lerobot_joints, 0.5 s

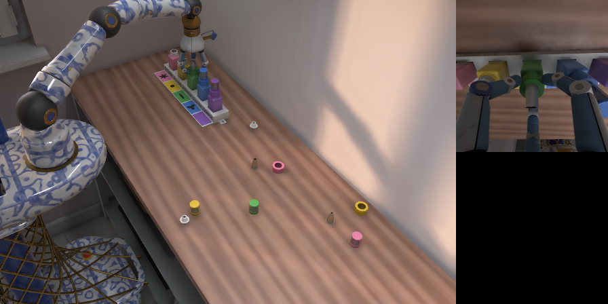R joints -29 61 -32 49 29 77 126, 655 180 115, -1 1 -100, -52 -85 0, 36, tips 0 -27 146, 24 11 146, -21 15 146. Torso joints 576. Base. Camera -39 -1178 1110, 39 62 -69, 85 -53 1
{"j1.pos": -29.2, "j2.pos": 60.6, "j3.pos": -31.8, "j4.pos": 49.4, "j5.pos": 29.0, "j6.pos": 76.6, "j7.pos": 126.1, "grip.pos": 26, "thumb_x.pos": 0.0, "thumb_y.pos": -26.6, "thumb_z.pos": 145.9, "index_x.pos": 24.3, "index_y.pos": 11.5, "index_z.pos": 146.0, "middle_x.pos": -20.5, "middle_y.pos": 14.6, "middle_z.pos": 146.5, "t1.pos": 575.6, "forward.pos": 0.0, "left.pos": 0.0, "turn_left.pos": 0.0}

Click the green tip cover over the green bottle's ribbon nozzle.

{"j1.pos": -27.9, "j2.pos": 57.3, "j3.pos": -31.0, "j4.pos": 46.9, "j5.pos": 26.9, "j6.pos": 81.3, "j7.pos": 119.3, "grip.pos": 30, "thumb_x.pos": 0.0, "thumb_y.pos": -28.5, "thumb_z.pos": 145.9, "index_x.pos": 25.7, "index_y.pos": 14.3, "index_z.pos": 146.5, "middle_x.pos": -23.8, "middle_y.pos": 16.1, "middle_z.pos": 146.5, "t1.pos": 575.6, "forward.pos": -0.1, "left.pos": 0.0, "turn_left.pos": 0.0}
